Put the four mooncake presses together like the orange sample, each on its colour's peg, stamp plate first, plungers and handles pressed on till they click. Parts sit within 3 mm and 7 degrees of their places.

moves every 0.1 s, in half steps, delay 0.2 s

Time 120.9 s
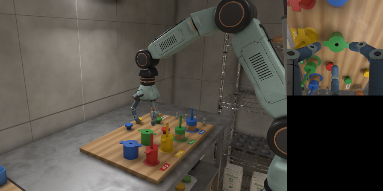C515 R501586472500600499454501589067t500459647i536521646m464520647e564486425

hold
hold
hold
R500510500
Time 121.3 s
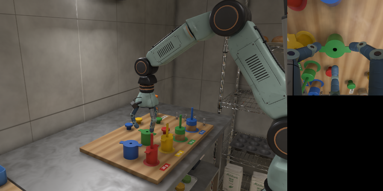C515 R500592472501600500458500591067t500459647i536521646m464520647e562487427

R500522500
R500530500500502502500
R500532500
R502526500500500500500
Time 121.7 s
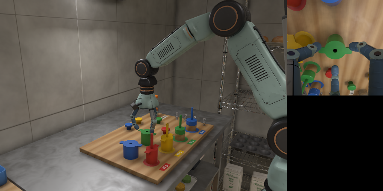C515 R500595472500600500458500591067t500459647i536521646m464520647e561488428

R500518500
hold
R500502500
hold
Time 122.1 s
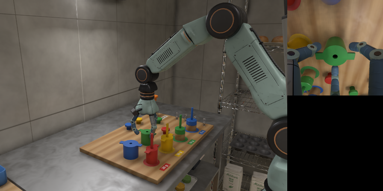C515 R501599472500600500459500591067t500459647i536521646m464520647e560489429

R500500500
Rt500505500i496498500m504498500
hold
Rt500505500i496497500m504498500
Rt500505500i496497500m504498500
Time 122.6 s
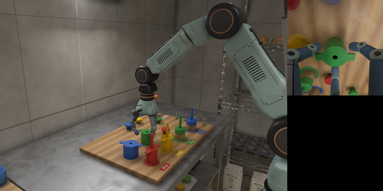C515 R501600472500600500459500591064t500461647i535520646m465520647e560489429

Rt500505500i496497500m504498500
Rt500505500i496498500m504498500
Rt500505500i496498500m504498500
Rt500501500i499500500m501499500
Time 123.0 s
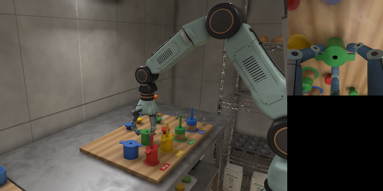C515 R501600472500600500459500591054t500466647i530517646m469518647e560489429

Rt500506498i493496498m507496498
Rt500511496i487492495m514492495
R500498500t500514495i483490493m518489493
R500486500500496500500
R500470500500492500500
R504454501500482500500m516491494
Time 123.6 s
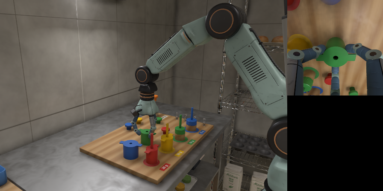C515 R501600472500600500459500591048t500469646i528516646m472517646e560489429

R508444501498470500500
R512440502498464500500
R517446505500464500500
R519450505500462500500
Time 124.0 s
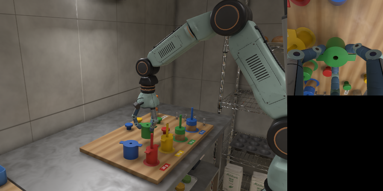C515 R501590472500600500447500585048t500469646i528516646m472517646e563486426

R521454507500462498500
R523458506500462498500
R525460506500462500500
R528462508500464500500
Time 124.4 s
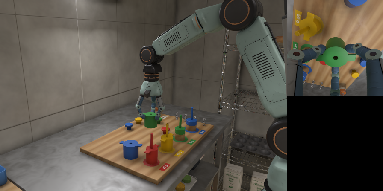C515 R505579473500600500425500567048t500469646i528516646m472517646e569483423

R530464509500464500500
R530468509500462500500
R532470507500462498500
R534472509500464498500
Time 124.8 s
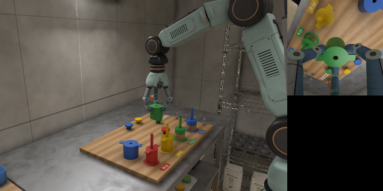C515 R511571475500600500410499543048t500469646i528516646m472517646e574480421

R536472510500464500500
R538474510500462500500
R542478509500462500500
R544484511500464498500
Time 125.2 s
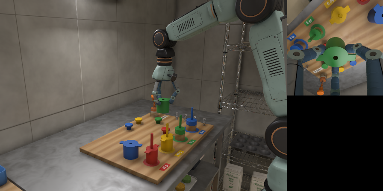C515 R519565477500600500401500516048t500469646i528516646m472517646e578478418

R545488513500464498500
R547498513500462500500
R549512512500462500500
R542532511500462500500
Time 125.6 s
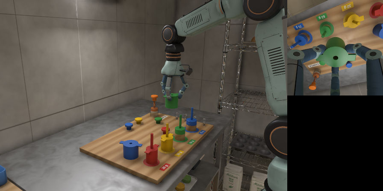C515 R529561480500600500401500485048t500469646i528516646m472517646e583476414

R530554507500466498500
R515572504500478498500
R504580501
R500564500
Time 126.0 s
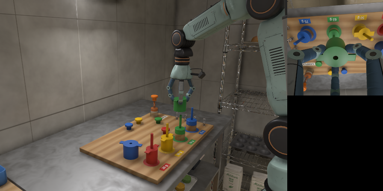C515 R537567482500600500408500461048t500469646i528516646m472517646e584476414

R498540500
R500520500
Ri483492494
hold
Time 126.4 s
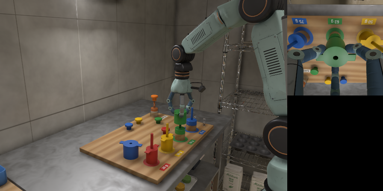C515 R537581483500600500409500458048t500469646i528516646m472517646e581478419

hold
R500500500
R502502500
R502506500500502500500
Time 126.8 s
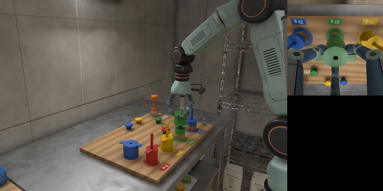C515 R537582482500600500409500458048t500470646i528516646m472517646e581478419

R502508500
R500508500
R500508500
R500508500
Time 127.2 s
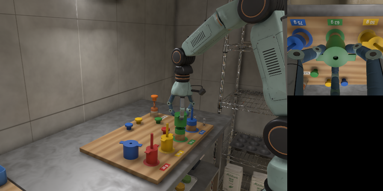C515 R538583482500600500409500459048t500470646i528516646m472517646e580478419

R500508500
R500506500
R500504500
hold
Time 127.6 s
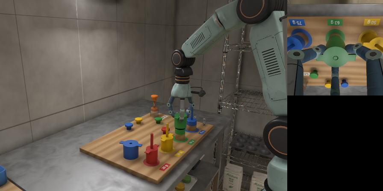C515 R538585482500600500409500459048t500470646i528516646m472517646e580478420

Rt500512496m517491493
hold
R500504500
R500514500
R500528500
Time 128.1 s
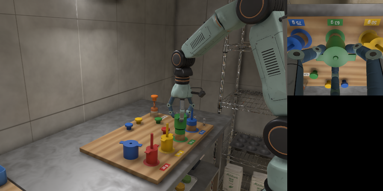C515 R538585483500600500409500459048t500469646i528516646m472517646e580478420

R500540500
R500544500
R500544500
R500534500
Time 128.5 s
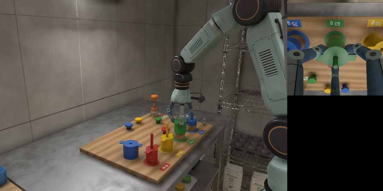C515 R538592483500600500409500459048t500469646i528516646m472517646e578480423

R500522500
R500512500
R500504500
hold
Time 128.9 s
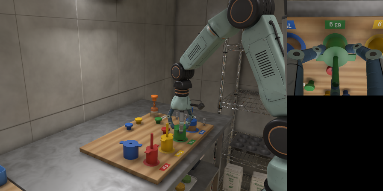C515 R538599482500600500409500459048t500469646i528516646m472517646e576481426

hold
Rt500506498i492495497m509495497
Rt500499500i499500500m501500500
Rt500498500i502501500m498501500
Rt500496500i503502500m497502500
Rt500489500i509505500m491505500
Rt500489500i509506500m491505500
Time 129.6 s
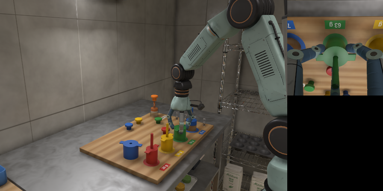C515 R538599482500600500409500459052t500467646i530517646m470518646e576482426

Rt500492500i506504500m494503500
hold
hold
hold
